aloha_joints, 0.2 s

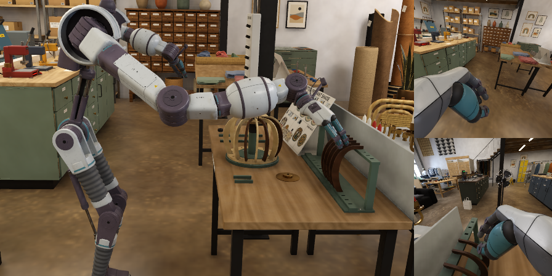R joints 68 34 -32 62 -2 -79 112, 948 -570 1024, 57 -11 -82, -7 -99 9, 14, tips 21 41 154, 34 76 155, 9 75 154. L joints 95 107 -100 130 28 -91 162, 403 721 1061, 52 33 -79, 47 -88 -5, 14, tips 22 -41 153, 34 -75 155, 9 -75 154. Torso joints 530. Base. Camera 420 -1916 1437, 5 96 -29, 100 -5 2
[1.661, 1.865, -1.753, 2.264, 0.495, -1.589, 2.833, 0.11, 0.022, -0.041, 0.153, 0.034, -0.075, 0.155, 0.009, -0.075, 0.154, 1.180, 0.592, -0.557, 1.090, -0.037, -1.383, 1.952, 0.12, 0.021, 0.041, 0.154, 0.034, 0.076, 0.155, 0.009, 0.075, 0.154, 0.530, 0.000, 0.000, 0.000]

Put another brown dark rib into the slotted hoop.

[1.661, 1.864, -1.753, 2.264, 0.495, -1.589, 2.833, 0.11, 0.022, -0.041, 0.153, 0.033, -0.075, 0.155, 0.008, -0.074, 0.154, 1.184, 0.579, -0.561, 1.056, -0.051, -1.353, 1.964, 0.12, 0.021, 0.041, 0.154, 0.034, 0.076, 0.155, 0.009, 0.075, 0.154, 0.530, 0.000, 0.000, 0.000]
